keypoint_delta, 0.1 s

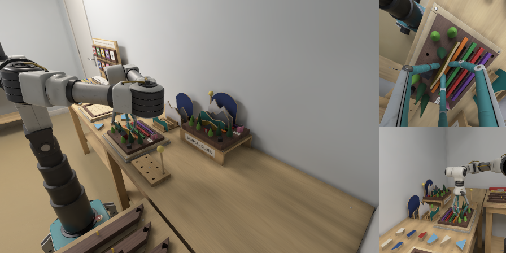R -331 495 866, 2 100 3, 77 -3 63, 28, tips 0 -16 200, 21 12 199, -18 12 198. Base. Camera 554, -1 48 88, 100 2 0

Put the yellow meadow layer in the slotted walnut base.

R501498500496500497503500503t500500500i499500500m497502501 B500500500
